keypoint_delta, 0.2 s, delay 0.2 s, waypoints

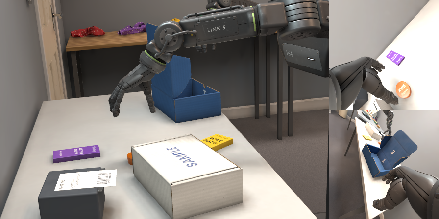R 143 317 1772, -5 100 -7, -59 -9 -80, 53, tips 12 7 104, 18 72 105, 3 73 105, -10 73 102, -23 72 91. L -96 337 1118, 0 100 0, 100 0 -1, 75, tips 13 5 105, 18 -83 105, 3 -83 105, -11 -83 102, -23 -83 88. Base. Camera 1270, -2 29 96, 100 7 0

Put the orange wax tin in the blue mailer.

R500500501t500500500i500500500m500501500r500500500l499499500 L499576496494501499503500500t500500500m500500500r500500500l500500500 B500501500
